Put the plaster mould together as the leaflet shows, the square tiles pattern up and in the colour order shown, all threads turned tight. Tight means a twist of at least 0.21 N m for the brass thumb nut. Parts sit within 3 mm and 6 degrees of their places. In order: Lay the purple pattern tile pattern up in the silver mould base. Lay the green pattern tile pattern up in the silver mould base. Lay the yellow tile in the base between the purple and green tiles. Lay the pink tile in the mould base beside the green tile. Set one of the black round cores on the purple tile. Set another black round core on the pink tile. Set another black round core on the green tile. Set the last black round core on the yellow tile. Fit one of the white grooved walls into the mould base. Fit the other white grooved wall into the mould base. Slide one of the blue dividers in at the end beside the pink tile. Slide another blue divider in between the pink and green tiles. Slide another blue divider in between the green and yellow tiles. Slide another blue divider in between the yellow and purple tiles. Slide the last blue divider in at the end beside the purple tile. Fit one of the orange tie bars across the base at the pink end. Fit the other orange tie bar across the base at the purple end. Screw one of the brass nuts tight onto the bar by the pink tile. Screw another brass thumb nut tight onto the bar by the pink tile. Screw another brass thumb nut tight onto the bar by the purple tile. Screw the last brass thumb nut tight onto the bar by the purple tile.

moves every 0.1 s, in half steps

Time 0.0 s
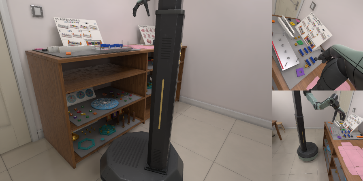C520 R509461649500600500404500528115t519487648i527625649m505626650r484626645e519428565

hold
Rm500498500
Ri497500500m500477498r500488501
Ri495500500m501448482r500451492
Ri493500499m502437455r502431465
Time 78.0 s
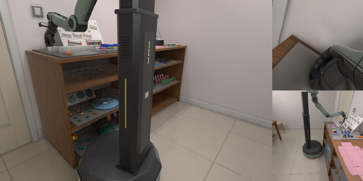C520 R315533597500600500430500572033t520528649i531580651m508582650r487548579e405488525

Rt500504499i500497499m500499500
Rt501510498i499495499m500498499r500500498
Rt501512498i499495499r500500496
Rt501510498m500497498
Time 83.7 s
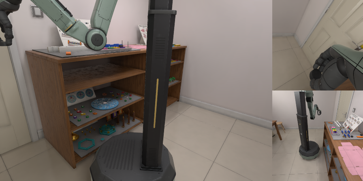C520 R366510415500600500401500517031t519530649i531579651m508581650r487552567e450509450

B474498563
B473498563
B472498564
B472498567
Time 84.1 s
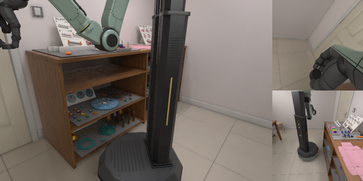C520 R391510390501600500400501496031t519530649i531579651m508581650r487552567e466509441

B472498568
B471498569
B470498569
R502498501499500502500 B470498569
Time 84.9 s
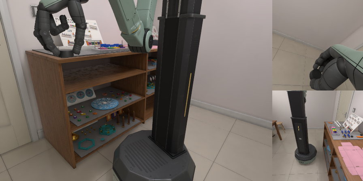C520 R459510356500600500411500455031t519530649i531579651m508581650r487552567e506509434

B472498567
B473498564
B473498563
R497500501 B474498561
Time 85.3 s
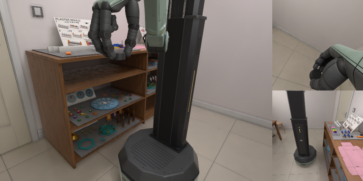C520 R495510350500600500422500438031t519530649i531579651m508581650r487552567e525509437

B475498558
B476498555
B478498552
B479498550
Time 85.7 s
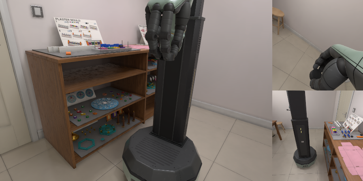C520 R525510352500600500434500425031t519530649i531579651m508581650r487552567e540509442

B480498546
B482498543
B484499539
R497500501 B485499536
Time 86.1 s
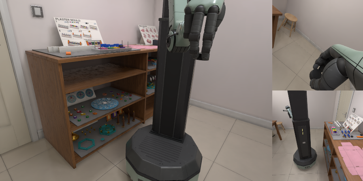C520 R548510356500600500444500417031t519530649i531579651m508581650r487552567e552509448

B486499533
B488499529
B490499524
B492499521
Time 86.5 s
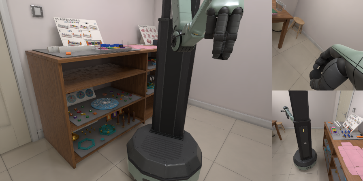C520 R562510361500600500451500413031t519530649i531579651m508581650r487552567e558509453

B494499517
R497500498 B495499512
B497499508
hold
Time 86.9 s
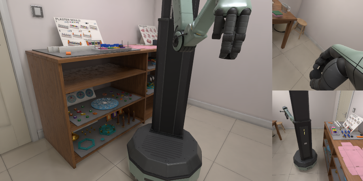C520 R567510363500600500454500411031t519530649i531579651m508581650r487552567e561509455

B498499498
B495499492
B491499484
R501498503500502500500 B487499476
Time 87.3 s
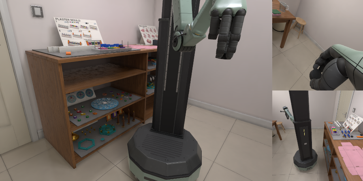C520 R564510365500600500451500413031t519530649i531579651m508581650r487552567e561509457

B484500468
R499498502 B481500461
R497500501t499513497i499491497m501495498 B477500456
B474501449
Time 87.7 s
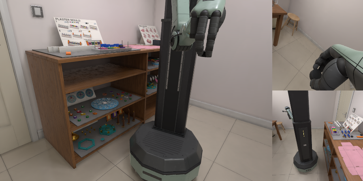C520 R553510374500600500443500418031t518529649i531578650m508581649r487552567e559509465

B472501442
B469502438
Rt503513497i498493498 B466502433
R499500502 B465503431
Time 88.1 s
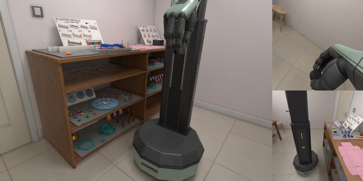C520 R536510390500600500430500429031t518529649i531578650m509581649r487552567e558509478

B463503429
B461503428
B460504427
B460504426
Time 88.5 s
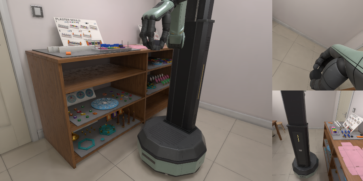C520 R519510413500600500416500446031t519529649i530578650m509581649r487552567e558509494

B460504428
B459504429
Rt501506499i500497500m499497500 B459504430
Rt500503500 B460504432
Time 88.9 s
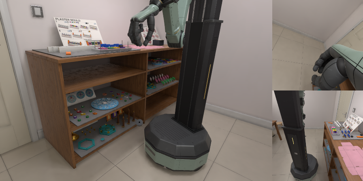C520 R507510441500600500406500465012t520542646i529571648m508576648r487552567e563509511

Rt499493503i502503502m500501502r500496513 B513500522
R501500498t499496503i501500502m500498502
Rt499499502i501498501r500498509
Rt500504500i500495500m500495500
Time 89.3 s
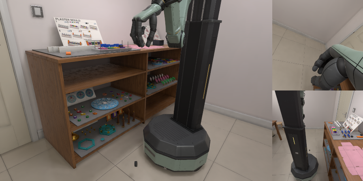C520 R508512430501600501409501459014t519539649i531570650m508574650r487548580e562509509

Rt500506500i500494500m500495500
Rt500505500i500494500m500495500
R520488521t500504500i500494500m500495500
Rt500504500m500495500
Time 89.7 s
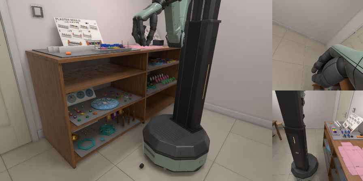C520 R511509433499600499409499458001t520545649i531563651m508567650r487548579e561509508

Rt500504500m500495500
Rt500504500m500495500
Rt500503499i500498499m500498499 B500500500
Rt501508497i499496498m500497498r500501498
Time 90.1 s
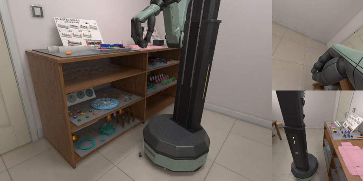C520 R509510432500600500409500459000t520549648i531561650m508563650r487548579e562509508

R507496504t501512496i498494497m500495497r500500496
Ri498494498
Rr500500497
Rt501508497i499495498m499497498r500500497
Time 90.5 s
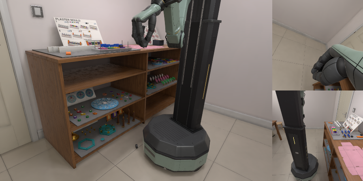C520 R510511432500600500409500459000t520551648i530561650m508562649r487549575e562509508

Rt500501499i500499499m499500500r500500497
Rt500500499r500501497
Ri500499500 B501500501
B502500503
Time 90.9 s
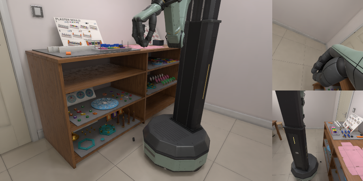C520 R510510432500600500409500459000t519549647i531562650m507562649r487550571e562509508

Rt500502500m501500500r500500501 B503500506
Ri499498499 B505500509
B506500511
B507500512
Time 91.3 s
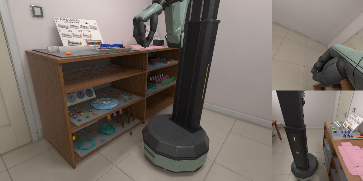C520 R511510428500600500410500456000t519549648i530561650m508562649r487549572e561509507

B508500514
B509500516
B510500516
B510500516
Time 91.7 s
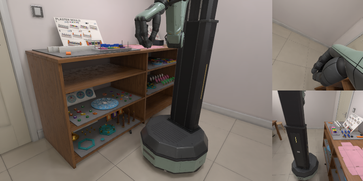C520 R514510422500600500412500452000t519549648i530561650m508562649r487549572e560509503

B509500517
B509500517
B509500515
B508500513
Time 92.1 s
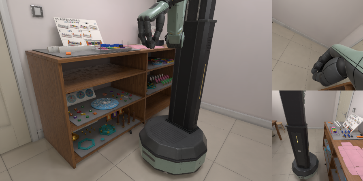C520 R517510416500600500415500448000t519549648i530561650m508562649r487549572e559509499

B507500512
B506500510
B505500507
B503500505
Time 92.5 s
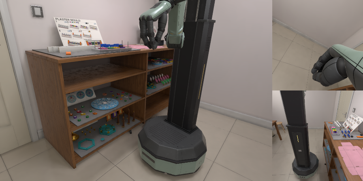C520 R518510413500600500416500445000t519549648i530561650m508562649r487549572e558509497

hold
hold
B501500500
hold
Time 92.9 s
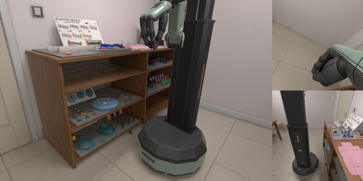C520 R519510413500600500416500445000t519549648i530561650m508562649r487549572e558509496

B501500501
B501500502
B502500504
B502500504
